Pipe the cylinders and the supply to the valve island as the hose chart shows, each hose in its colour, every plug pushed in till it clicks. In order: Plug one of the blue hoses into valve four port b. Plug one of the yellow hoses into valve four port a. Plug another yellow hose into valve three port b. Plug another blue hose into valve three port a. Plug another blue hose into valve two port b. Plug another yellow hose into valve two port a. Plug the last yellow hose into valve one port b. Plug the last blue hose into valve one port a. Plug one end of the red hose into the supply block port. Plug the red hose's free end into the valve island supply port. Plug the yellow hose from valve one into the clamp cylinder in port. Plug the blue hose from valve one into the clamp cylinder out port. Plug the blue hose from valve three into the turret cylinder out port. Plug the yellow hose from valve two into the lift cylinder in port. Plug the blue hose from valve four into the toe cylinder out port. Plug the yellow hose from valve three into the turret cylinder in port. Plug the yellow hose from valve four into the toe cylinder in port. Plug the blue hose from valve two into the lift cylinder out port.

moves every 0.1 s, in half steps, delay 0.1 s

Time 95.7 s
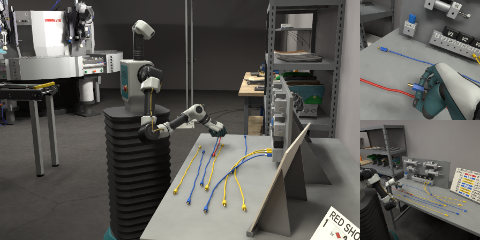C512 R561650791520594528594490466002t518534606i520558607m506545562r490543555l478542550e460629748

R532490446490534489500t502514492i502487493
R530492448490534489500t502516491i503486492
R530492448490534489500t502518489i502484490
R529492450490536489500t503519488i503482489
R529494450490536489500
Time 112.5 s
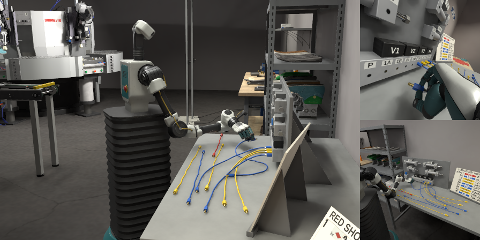C512 R602646754546580462510453412003t518534606i518558607m506546562r490543555l478542550e501631776

R510500420490534489500
R516502420492532490500
R528504431495522495500
R531504450497510497500t502510494i502490495l500500501
R521502474t502513493i503488494m500499501
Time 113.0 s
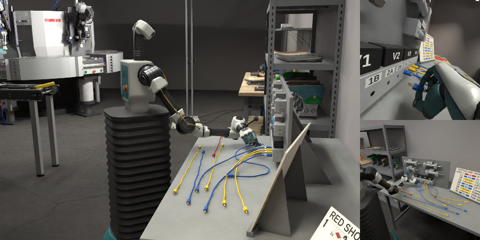C512 R607648733540574446484447417003t518534606i518558607m506546562r490543555l478542550e513623775

R506498493t502515491i503486492
Rt501514492
Rt502510494i496491495m500501499l500500499
Rt502508496i500493497
hold
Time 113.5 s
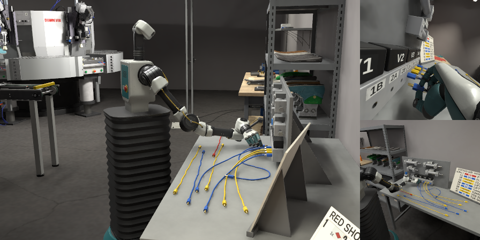C512 R609648731540573445483447417002t519534606i518557607m507545563r490543555l478542551e514622775

Rt501509495l501500500
hold
hold
hold
hold
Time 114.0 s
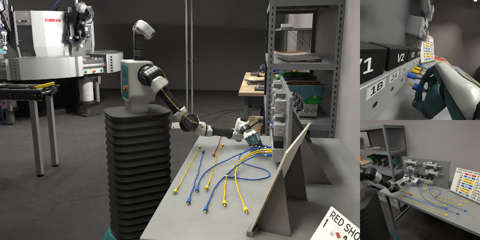C512 R609648731540573445483447417003t519534606i519558607m506546562r490543555l478542550e514622775

hold
hold
hold
hold
hold
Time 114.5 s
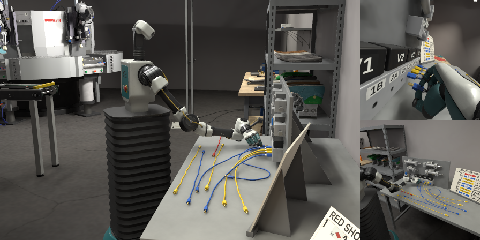C512 R609648731540573445483447417003t519534606i519558607m506546562r490543555l478542550e514622775

hold
R509494498501504504500
R519490497502508509500
R519490497502506507500
R513494499
R507496498
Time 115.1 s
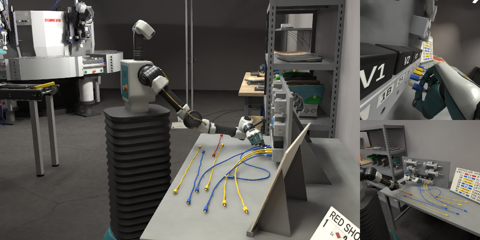C512 R613648731535576444483447417003t519534606i519558607m506546562r490543555l478542550e521617778

R504494499
hold
R500494502
hold
hold
